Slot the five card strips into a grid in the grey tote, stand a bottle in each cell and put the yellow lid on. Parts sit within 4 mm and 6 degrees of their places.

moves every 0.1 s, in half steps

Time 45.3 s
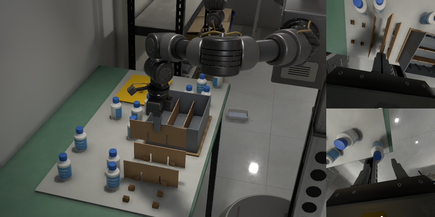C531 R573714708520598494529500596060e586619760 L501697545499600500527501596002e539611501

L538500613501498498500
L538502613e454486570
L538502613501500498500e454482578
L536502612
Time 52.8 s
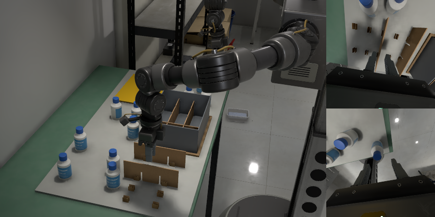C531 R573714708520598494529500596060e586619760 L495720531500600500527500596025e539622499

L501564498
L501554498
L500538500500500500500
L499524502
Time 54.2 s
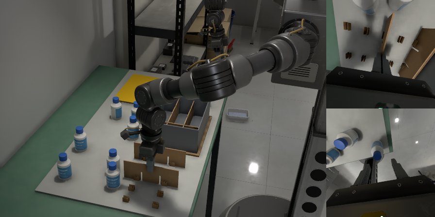C531 R573714708520598494529500596060e586619760 L495732531500600500526500597002e537629501

L500488500
L500472500
L500448500
L502428504
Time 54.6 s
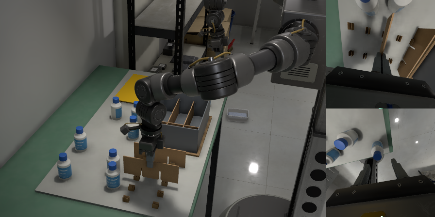C531 R573714708520598494529500596060e586619760 L495725531500600500526500597002e538627499

L507408516
L511398529
L517402554
L525418573e486452524
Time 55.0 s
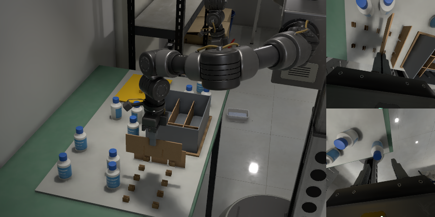C531 R573713708520598494529500596060e586619760 L497706538499600500526500597002e540619498

L529440592e477442540
L532456603e470450547
L536474607e463466559
L539484611
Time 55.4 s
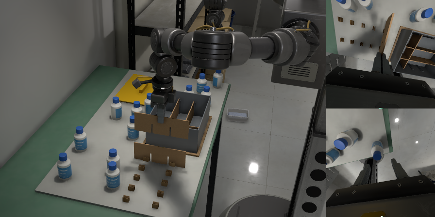C531 R573713708520598494529500596060e586619760 L503698555499600500526500597002e534610507

L537494610
L536498612
L538500613
L538500613e460490592
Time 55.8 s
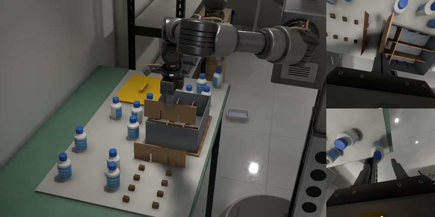C531 R573714708520598494529500596060e586619760 L511698580500600500526500597002e526608522

L538502613e463490599
L537504610e468494602
L536508605e473502598
L533512594e478504592
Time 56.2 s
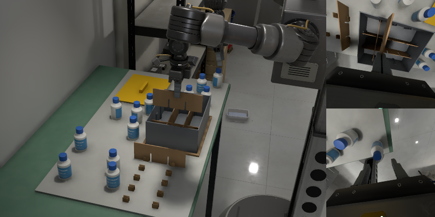C531 R573714708520598494529500596060e586619760 L519699601500600500526500597002e519607543

L522514569
L514516543
L508512518
hold
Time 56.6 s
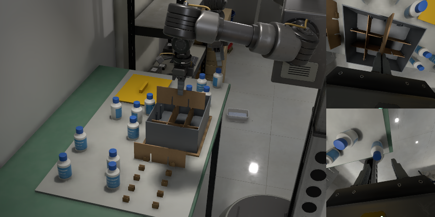C531 R573714709520598494529500596060e586619760 L521701609500600500526500597002e517608554

hold
hold
L500500500500502500500
hold
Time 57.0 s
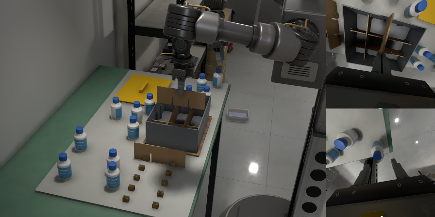C531 R573714708520598494529500596060e586619760 L522701609500600500526500597002e517608553

hold
hold
L498500499500498493500
L497500501498498487500
L497506501
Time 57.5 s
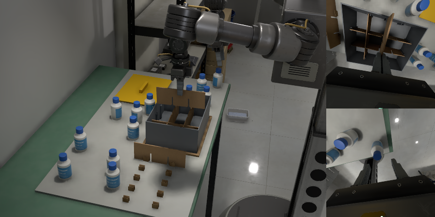C531 R573713708520598494529500596060e586619760 L521702609505600500526499597002e517609553

L499512502498500496500
L497514501
L495510501
L495510501
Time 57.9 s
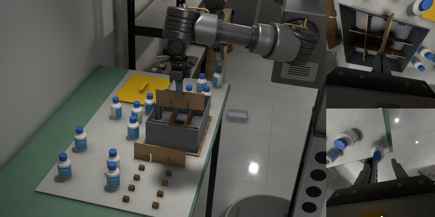C531 R573714708520598494529500596060e586619760 L520704610506600499526500597002e516611555

L497514501
L501522498501500505500
L504530498504500509500
L505542499504500509500
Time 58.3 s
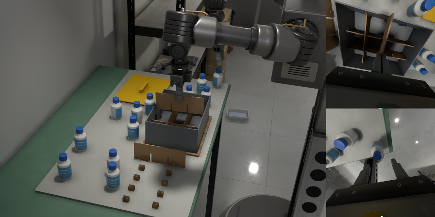C531 R573714708520598494529500596060e586619760 L521709609502600500526499597002e516614554

L505552499501500505500
L503564499500500504500
L500568500
L500566500e497546510
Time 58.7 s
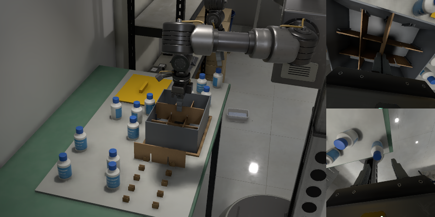C531 R573714708520598494529500596060e586619760 L521720609500600500526500597002e515622556

L501560498e498542508
L503548499e497530505
L500530500
L500520500
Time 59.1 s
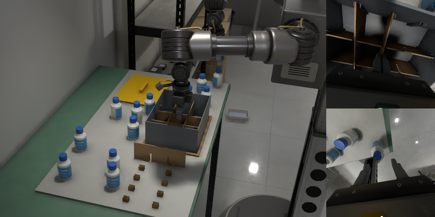C531 R573714708520598494529500596060e586619760 L521730609499600500526500597002e514629558

L500510500500500500515
hold
L500504500
L500502500
